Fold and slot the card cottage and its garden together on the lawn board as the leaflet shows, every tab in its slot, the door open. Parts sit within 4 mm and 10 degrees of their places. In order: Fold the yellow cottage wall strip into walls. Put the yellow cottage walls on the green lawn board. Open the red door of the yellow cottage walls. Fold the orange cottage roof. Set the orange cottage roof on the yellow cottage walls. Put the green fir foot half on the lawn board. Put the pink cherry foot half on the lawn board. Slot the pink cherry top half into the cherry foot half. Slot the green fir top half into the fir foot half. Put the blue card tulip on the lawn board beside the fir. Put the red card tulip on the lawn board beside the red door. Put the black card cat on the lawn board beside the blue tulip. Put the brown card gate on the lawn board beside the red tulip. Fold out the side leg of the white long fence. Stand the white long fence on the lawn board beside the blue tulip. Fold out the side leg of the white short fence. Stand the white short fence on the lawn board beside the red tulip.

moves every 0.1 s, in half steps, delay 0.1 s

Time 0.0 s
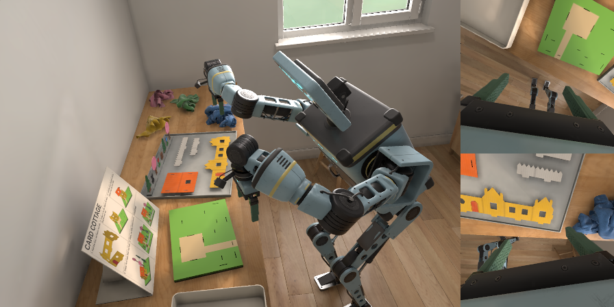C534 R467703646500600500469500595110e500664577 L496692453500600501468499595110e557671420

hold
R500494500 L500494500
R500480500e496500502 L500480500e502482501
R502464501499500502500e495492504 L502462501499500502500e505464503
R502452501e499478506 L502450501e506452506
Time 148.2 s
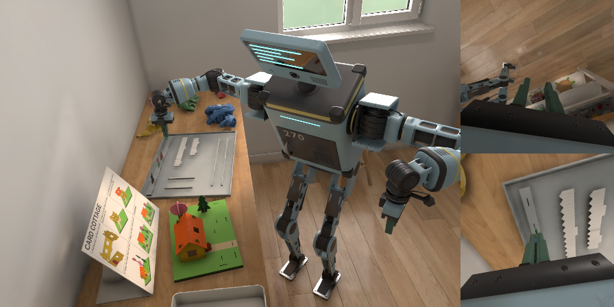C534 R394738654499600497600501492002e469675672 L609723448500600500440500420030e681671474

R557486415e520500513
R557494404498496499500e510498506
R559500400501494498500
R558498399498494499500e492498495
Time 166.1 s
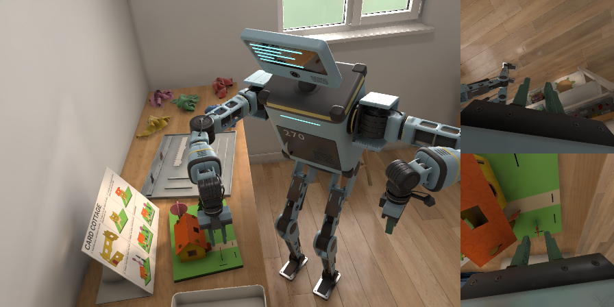C534 R467735460504598479599500517030e457673546 L609723448500600500440500420030e681671474

R470458597500506500500
R470466606503506499500e441468595
R470468606503506499500e449470600
R471468607501508498500
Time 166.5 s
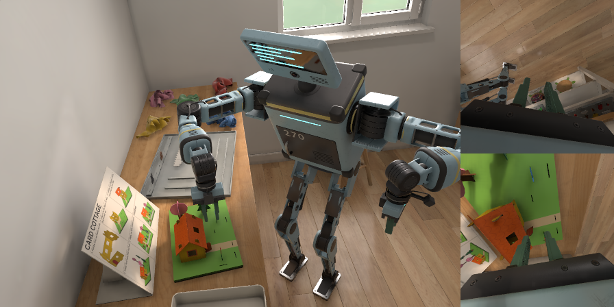C534 R460725484502598479599501512030e441664569 L609723448500600500440500420030e681671474

R469468608501508498500
R467472607503506499500
R463476604503506499500
R458484601501506498500
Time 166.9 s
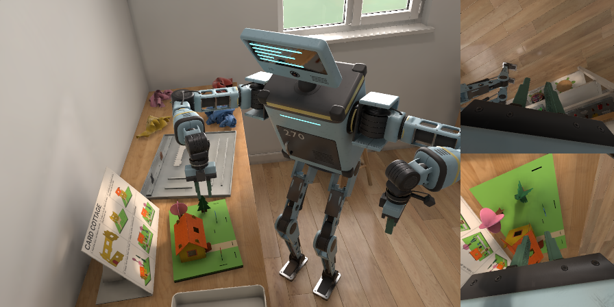C534 R453718507501598479600500507030e435662593 L609723448500600500440500420030e681670474

R452496597500506500500
R442508593500506500500e501508602
R435518589503506499500e506508596
R428524585503506499500
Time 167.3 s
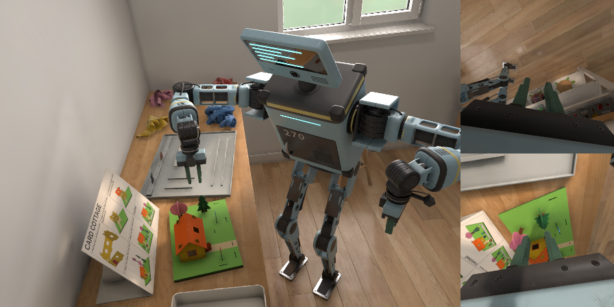C534 R440719527500598479600500502030e434663615 L609723448500600500440500420030e681671474

R426528581500504500500
R425532583500504500500
R425530583500506500500
R427530584500506500500
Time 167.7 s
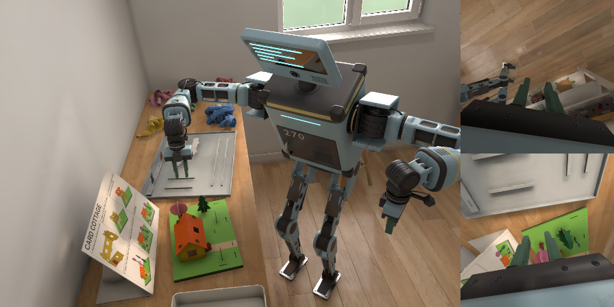C534 R424725546500598479600500499030e438668632 L609723448500600500440500420030e681670474

R428530582502506501500
R426530581502506501500
R428530578500504500500
R433528574500504500500
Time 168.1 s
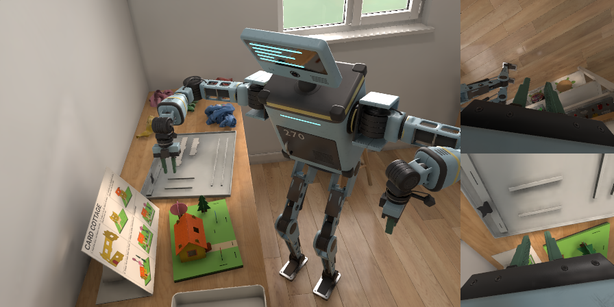C534 R410731561499598479600500495030e442670641 L609723448500600500440500420030e681670474

R446522561500504500500
R463514541
R478508524501502503500
hold
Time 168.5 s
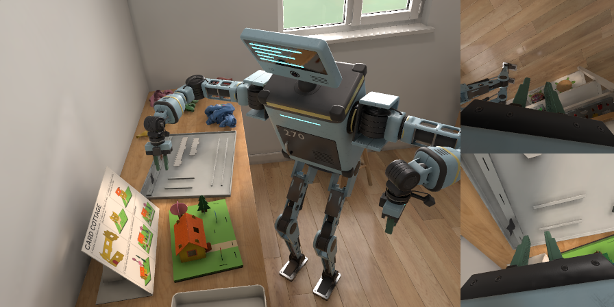C534 R399736574498598479600500493030e445671647 L609723448500600500440500420030e681670474

hold
hold
hold
hold
R470504503
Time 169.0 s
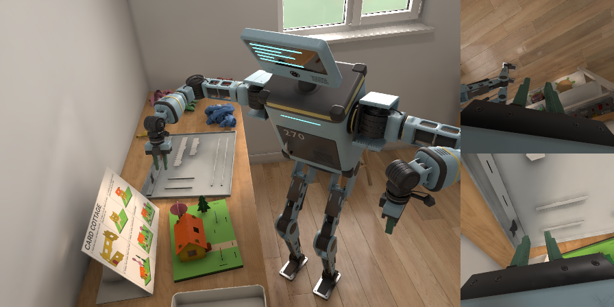C534 R399736574498598479600501492030e445671647 L609723448500600500440500420030e681670474

R441510504501500498500
R434518504
R441526504
R463538503e486498473
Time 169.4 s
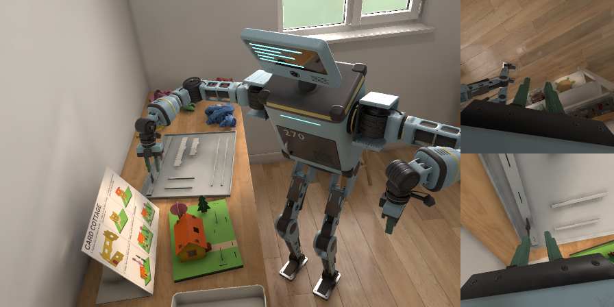C534 R388738574499598480600500492030e442671641 L609723448500600500440500420030e681670474

R485550502e493504481
R494546501e494508487
R501542503
R500522500
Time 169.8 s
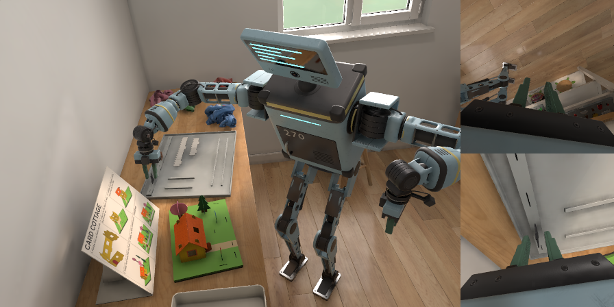C534 R384748575499598480600500492030e440673636 L609723448500600500440500420030e681670474

hold
hold
R500498500500500500470
R500500500
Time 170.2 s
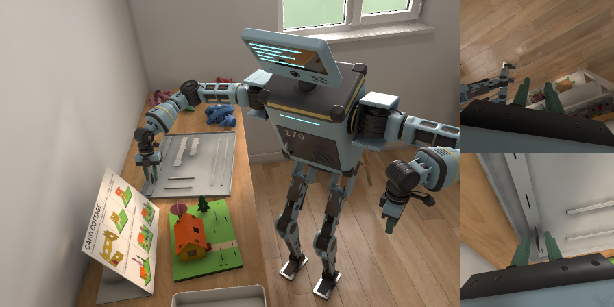C534 R384750575498598480600500492023e439673635 L609723448500600500440500420030e681670474

hold
hold
hold
R500496500
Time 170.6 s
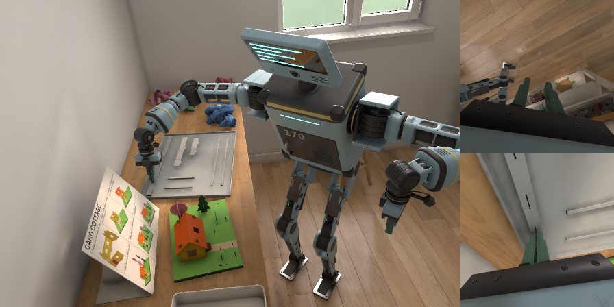C534 R384750575498598480600500492002e439673635 L609723448500600500440500420030e681670474

R500492500
R500490500500498500500
R500492500500496500500
hold
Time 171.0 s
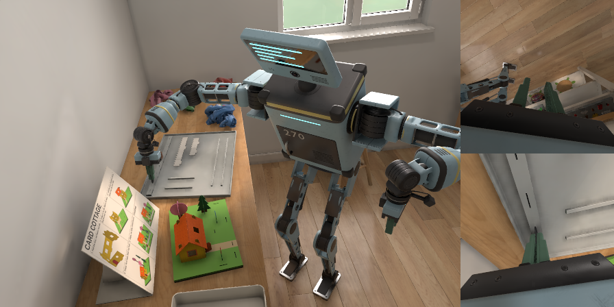C534 R384749575499598480600500493002e440673635 L609723448500600500440500420030e681670474

R500498500500504500500
R500498500500508500500
R500498500500506500500
R499496502500500500500
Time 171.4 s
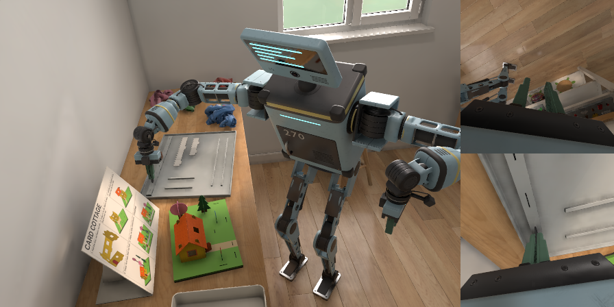C534 R384748575498598480600500491002e440673636 L609723448500600500440500420030e681670474

R500490500500496500500
R500482500
R500476500
R500482500
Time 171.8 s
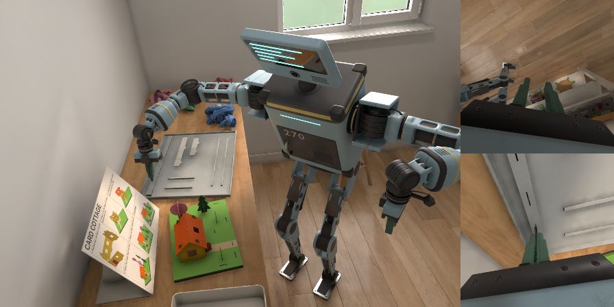C534 R384744575498598480600500492002e440672637 L609723448500600500440500420030e681670474

R500494500
hold
hold
hold
R514474497
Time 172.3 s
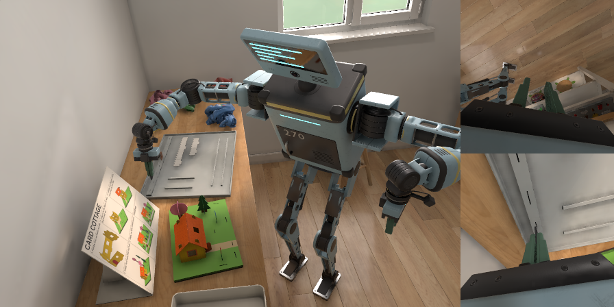C534 R384744575498598480600500492002e440672637 L609723448500600500440500420030e681670474

R530448493
R548442471500498500500
R561452446500494500500
R570462426500492500500
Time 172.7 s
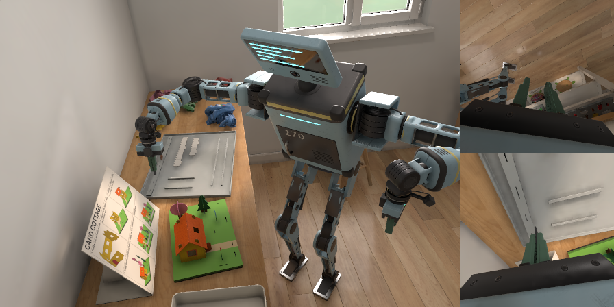C534 R392734570498598479600500493002e442671640 L609723448500600500440500420030e681670474

R571470417501492498500
R573476413501494498500e482488461
R573476413498494499500e482484456
R573472413498492499500
